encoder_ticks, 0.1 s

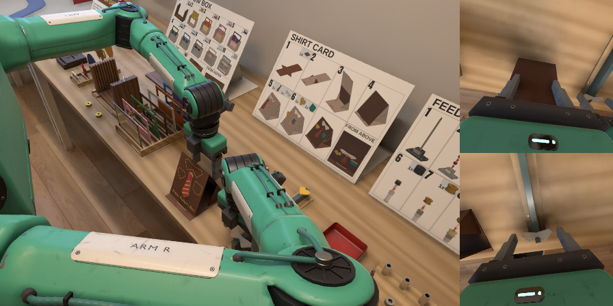R joints 93 37 -118 112 80 -64 -118, 506 -156 45, 2 1 -100, 26 -97 0, 85. L joints 80 25 -94 107 78 -85 -82, 504 41 91, 0 1 -100, 27 -96 -1, 70. Torso joints 608. Base. Camera 266 -572 751, 33 65 -68, 90 -44 1
3103,2471,708,3326,2962,1316,705,85,2954,2336,978,3267,2940,1080,1121,70,608,0,0,2048

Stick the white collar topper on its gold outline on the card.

3101,2470,707,3324,2960,1317,704,76,2954,2336,977,3266,2940,1080,1121,70,608,0,0,2048
